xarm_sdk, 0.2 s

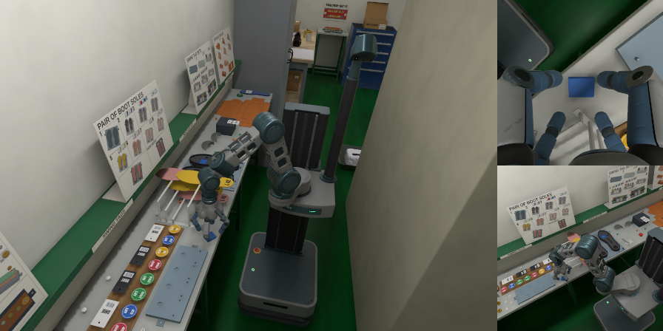R 407 -329 900, 0 0 -100, 9 -100 0, 72, tips 0 -46 158, 44 0 157, 0 45 157, -45 0 157. Base. Camera 1287 -46 1855, -82 -13 -56, -19 98 5
arm.set_servo_cartesian([407.2, -329.1, 900.0, 179.9, 0.0, 5.2])
arm.set_gripper_position(380)
arm.move_thumb(0.0, -45.6, 157.9)
arm.move_index(44.3, 0.0, 157.2)
arm.move_middle(0.0, 45.1, 157.4)
arm.move_ring(-45.0, 0.0, 157.5)
base.move(0.0, 0.0, 0.0)

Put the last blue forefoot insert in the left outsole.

arm.set_servo_cartesian([407.3, -329.5, 900.3, 179.8, 0.0, 4.9])
arm.move_thumb(0.0, -45.4, 157.0)
arm.move_index(44.6, 0.0, 157.3)
arm.move_middle(0.0, 45.4, 157.5)
arm.move_ring(-45.3, 0.0, 157.5)
base.move(0.1, 0.0, 0.0)
